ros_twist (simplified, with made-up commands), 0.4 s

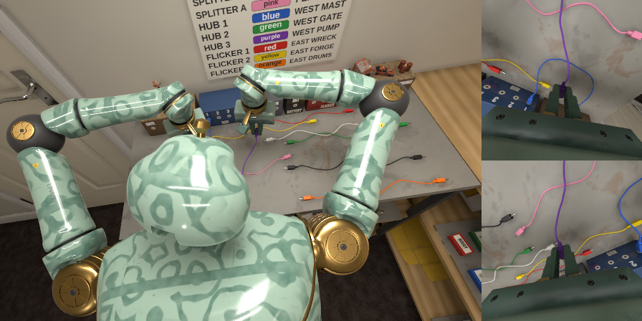R 524 -150 97, 8 -3 -100, 29 96 0, 11. L 527 55 100, 17 5 -98, -26 96 0, 11. Base. Camera 68 -95 692, 51 2 -86, -13 -99 -9

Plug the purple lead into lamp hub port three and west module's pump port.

right_twist: {linear: {x: 0.109, y: 0.140, z: -0.044}, angular: {x: -0.01, y: -0.01, z: 0.57}}
right_gripper: {position: 0.000}
left_twist: {linear: {x: 0.103, y: 0.038, z: -0.048}, angular: {x: 0.00, y: -0.01, z: -0.58}}
left_gripper: {position: 0.000}
cmd_vel: {linear: {x: 0.000, y: 0.000}, angular: {z: 0.000}}
